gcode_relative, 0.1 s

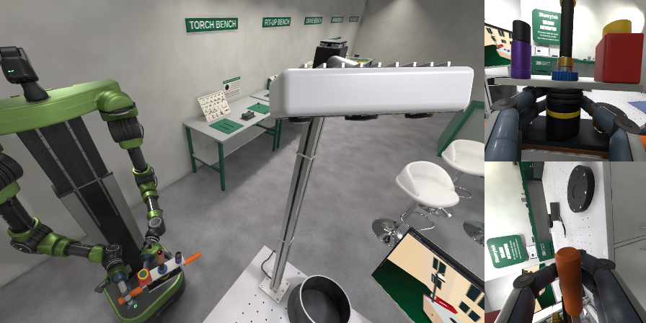R 523 -111 976, 91 -13 -39, -38 5 -92, 0, tips 0 2 139, 12 2 143, -12 1 143. L 539 24 1023, 99 -14 0, -14 -99 0, 39, tips 0 27 144, 12 -32 147, -12 -28 147. Base. Camera 1029 -70 1866, -52 62 -59, 76 65 1

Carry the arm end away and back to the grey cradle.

T2 G91 G1 X0.3 Y0.3 Z-0.2 A0.0 B0.0 C0.0 S24.3
M100 (base) 3.1 0.6 0.0
